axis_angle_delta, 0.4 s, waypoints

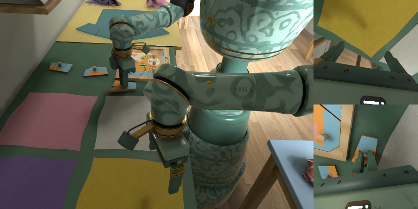R 418 -89 785, 0 -1 -100, -17 99 -1, 12. L 438 351 864, -1 0 -100, 0 -100 0, 110. Base. Camera 581 631 1307, -30 -70 -65, -94 35 5

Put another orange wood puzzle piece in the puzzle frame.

right position: -0.2 -0.6 3.5; rotation: 0.00 -0.05 -1.00 13.5; gripper: 0.7
left position: 0.0 0.0 0.0
